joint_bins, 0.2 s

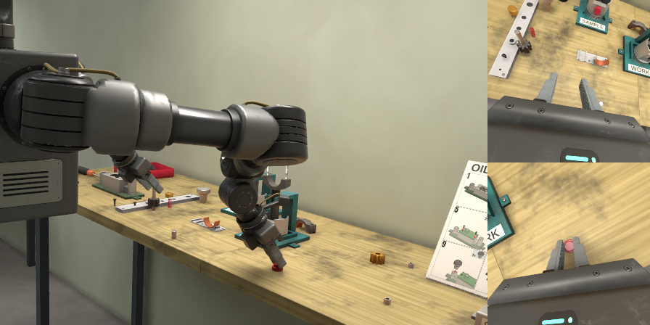R joints 86 15 -110 89 -65 -39 -7, 639 -149 887, 56 -11 -82, -19 -98 0, 18. L joints 97 43 -115 128 -69 -53 -1, 549 298 980, 70 8 -71, 13 -99 2, 43. Torso joints 774. Base. Camera -214 -1024 1343, 63 76 -18, 77 -63 6

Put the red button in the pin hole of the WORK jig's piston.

134 136 133 138 130 133 125 0 133 119 127 132 118 131 166 103 128 128 128 128
